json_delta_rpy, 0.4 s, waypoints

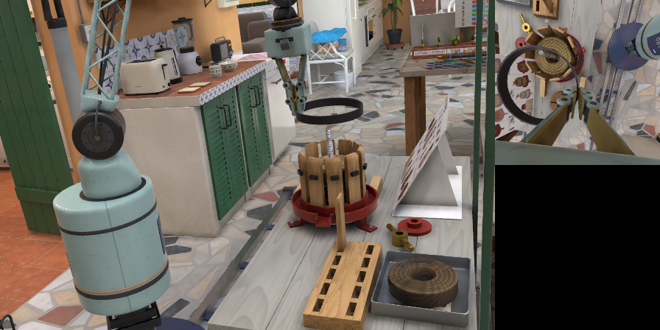R 610 -87 322, 3 0 -100, -76 64 -2, 5. Base. Camera 13 -1497 690, 27 91 -33, 94 -32 -13

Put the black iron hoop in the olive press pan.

{"arm": {"position": {"x": -42.1, "y": -68.7, "z": -1.6}, "rotation": {"roll": -1.7, "pitch": 0.3, "yaw": -0.2}, "grip": 0.00}, "base": {"forward": 0.0, "left": 0.1, "turn_left": 0.0}}
